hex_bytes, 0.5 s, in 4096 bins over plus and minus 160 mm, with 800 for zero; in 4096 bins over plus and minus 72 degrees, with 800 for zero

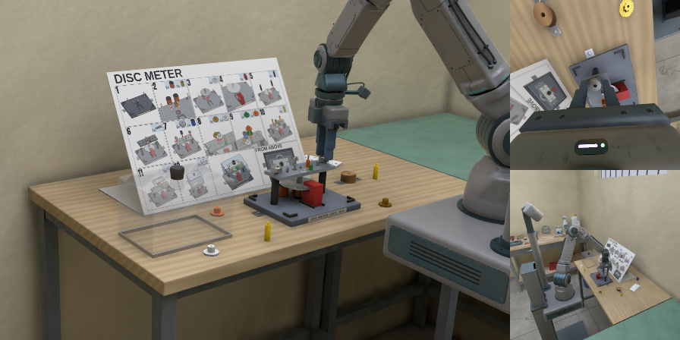R 193 513 1734, 0 100 1, 39 1 -92, 30. Base. Camera 631, 2 31 95, 100 -5 0

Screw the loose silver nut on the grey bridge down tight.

8018008017FD7FC1CABB4800800800
